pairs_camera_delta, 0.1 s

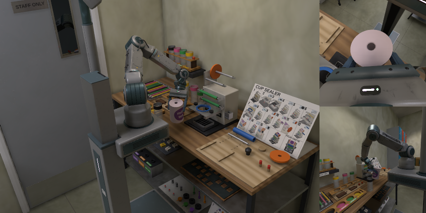R 103 15 1880, -18 97 -17, -95 -13 28, 86. Base. Camera 1785, -7 -89 -46

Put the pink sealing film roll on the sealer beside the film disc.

position x=+36 y=-28 z=-47 rotation rx=+9.9 ry=-6.2 rz=-4.3 grip=-12 | base forward=+0 left=+0 turn_left=+0.0
